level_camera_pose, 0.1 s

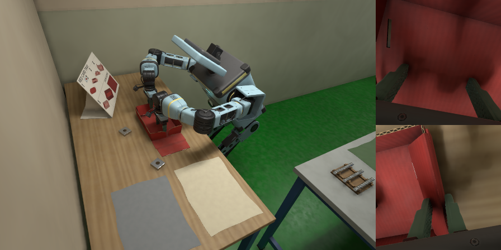R -192 830 1201, 0 100 -1, -47 1 88, 21. L -108 873 1036, 0 100 0, -47 0 88, 91. Base. Camera 1688, 4 63 77, 100 -6 0
R452707550500600499453501588021 L473718509500600500453500588091 B500500500

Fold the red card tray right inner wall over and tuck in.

R451710551500600501453499588012 L473721509501600500453500588092
